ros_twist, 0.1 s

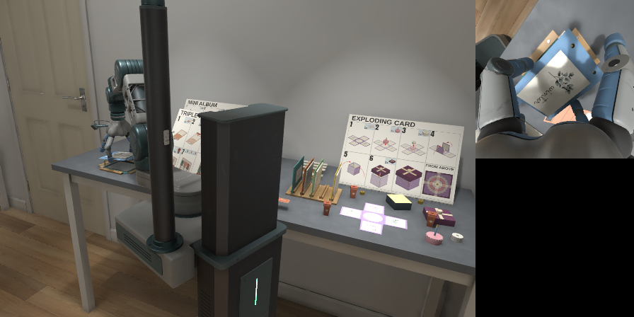R 665 -97 60, -1 0 -100, 35 -94 0, 107, tips 0 -63 158, 111 0 148, 0 63 158, -112 0 148. Base. Camera -678 553 557, 66 -68 -33, -71 -70 3

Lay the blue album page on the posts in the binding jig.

twist: {linear: {x: 0.002, y: 0.001, z: -0.029}, angular: {x: 0.00, y: 0.00, z: 0.00}}
gripper: {position: 0.092}
thumb: {thumb_x: 0.000, thumb_y: 0.000, thumb_z: 0.000}
index: {index_x: 0.000, index_y: 0.000, index_z: 0.000}
middle: {middle_x: 0.000, middle_y: 0.000, middle_z: 0.000}
ring: {ring_x: 0.000, ring_y: 0.000, ring_z: 0.000}
cmd_vel: {linear: {x: 0.000, y: 0.000}, angular: {z: 0.00}}
